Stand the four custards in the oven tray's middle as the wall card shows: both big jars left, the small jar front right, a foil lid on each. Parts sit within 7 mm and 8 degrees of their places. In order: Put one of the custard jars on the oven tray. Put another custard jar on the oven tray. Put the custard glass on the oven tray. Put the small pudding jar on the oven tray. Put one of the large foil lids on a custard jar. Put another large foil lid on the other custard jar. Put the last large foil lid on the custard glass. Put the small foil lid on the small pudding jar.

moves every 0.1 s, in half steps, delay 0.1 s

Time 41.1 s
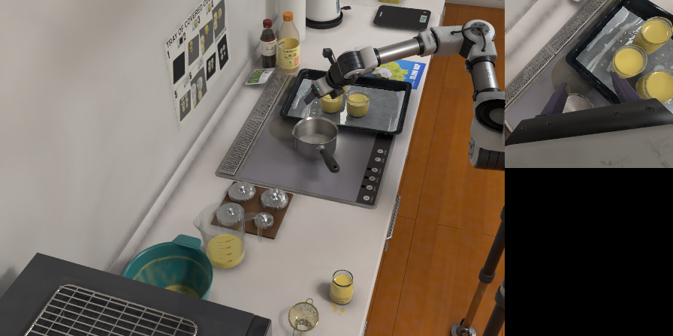C542 R533765618463580547578500563078e643711609

R472498393498468499500
R474498392499468502500
R477500389499466502500
R480500389500466500500e468492496
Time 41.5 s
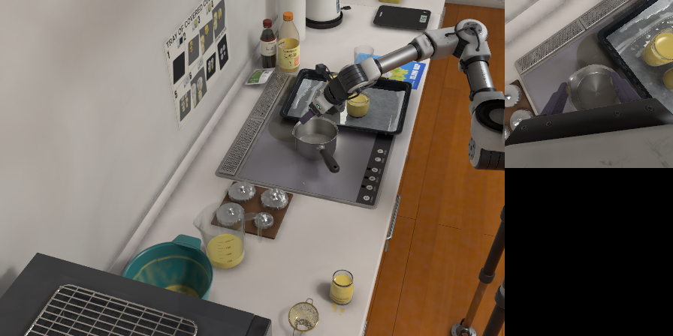C542 R527765595452580536561500579078e637711609

R482498388500466500500
R486500386500464500500
R491502387499464502500
R492504388499464502500
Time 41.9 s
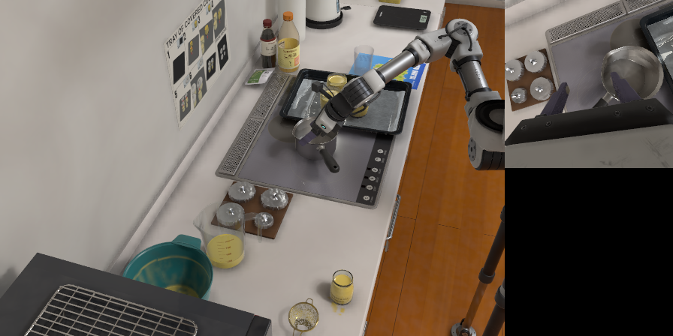C542 R523765570444580523538500593078e629710608

R495506388500464500500
R499506386498464499500
R504506386498466499500
R507508389500466500500e445496484
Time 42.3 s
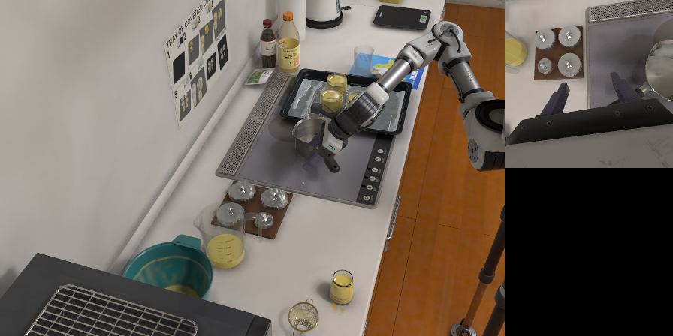C542 R522766545440580507512500599078e618711606

R508508387500466500500
R512508388499468502500
R517508389499468502500
R518508390500470500500
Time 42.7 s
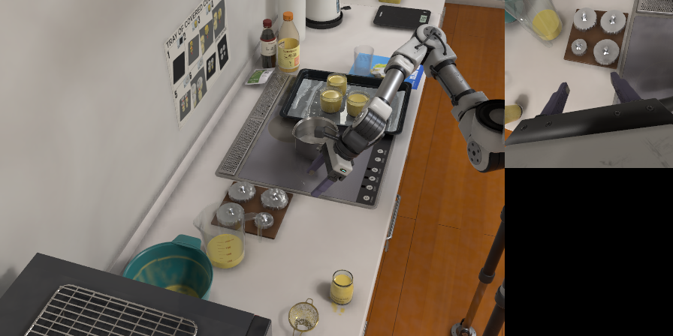C542 R525768520440580492487500599078e604711601

R521508389500470500500
R524508392500472500500
R527508391498474499500e429494451
R529508392498476499500
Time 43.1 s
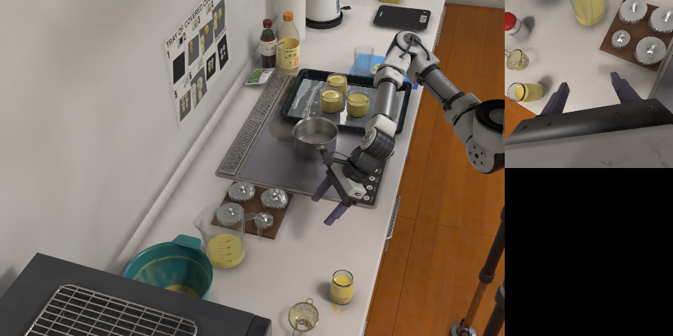C542 R529770496443580480466500594078e588710592

R530508394499476502500
R534508396499478502500
R537508398500480500500
R534508409500484500500
